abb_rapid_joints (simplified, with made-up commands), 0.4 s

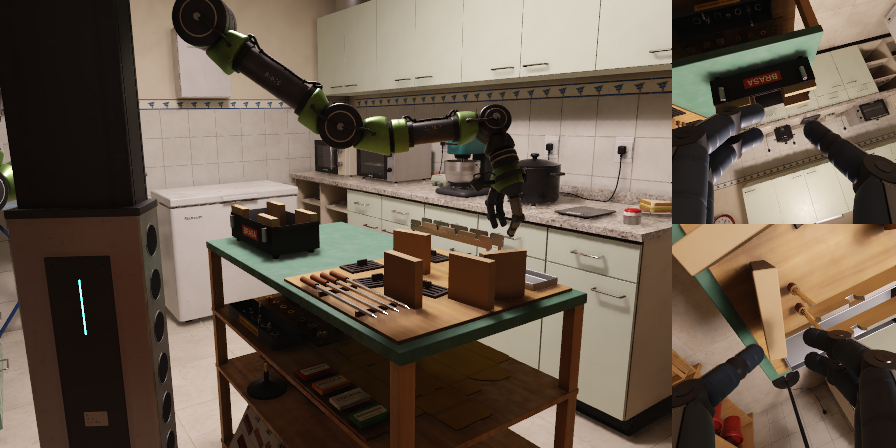R joints 94 46 50 -25 -82 -102, 23 -897 186, 23 -9 -97, 95 21 21, 33, tips 0 -26 146, 12 24 146, -12 25 146. L joints -11 -29 141 0 -36 -132, 439 78 291, 53 -60 -60, 85 41 34, 33, tips 0 26 146, 12 -25 147, -12 -25 147. Torso joints 792. Base. Camera -1145 -461 440, 98 -3 -20, -4 -100 -2
T_ROB_R: MoveAbsJ [93.7,46.1,49.6,-25.2,-81.7,-102.3], v10, fine, tool0;
T_ROB_R: g_MoveTo 33.1;
T_ROB_R: Set_thumb [0.0,-25.8,145.7];
T_ROB_R: Set_index [11.5,24.2,146.4];
T_ROB_R: Set_middle [-11.5,24.6,146.3];
T_ROB_L: MoveAbsJ [-11.3,-28.9,140.9,0.3,-35.8,-131.9], v10, fine, tool0;
T_ROB_L: g_MoveTo 33.1;
T_ROB_L: Set_thumb [0.0,25.5,145.5];
T_ROB_L: Set_index [11.5,-24.7,146.6];
T_ROB_L: Set_middle [-11.5,-24.7,146.6];
Set_torso [791.6];
Set_base [0.0,0.0,0.0];

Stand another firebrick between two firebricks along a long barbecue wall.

T_ROB_R: MoveAbsJ [93.7,46.7,42.0,-25.9,-75.3,-99.1], v80, fine, tool0;
T_ROB_R: Set_thumb [0.0,-25.8,145.8];
T_ROB_R: Set_index [11.5,25.2,146.4];
T_ROB_R: Set_middle [-11.5,24.3,146.2];
T_ROB_L: MoveAbsJ [-11.4,-28.9,140.9,0.1,-35.8,-131.8], v10, fine, tool0;
T_ROB_L: Set_thumb [0.0,25.8,145.6];
T_ROB_L: Set_index [11.5,-24.5,146.2];
T_ROB_L: Set_middle [-11.5,-24.5,146.2];
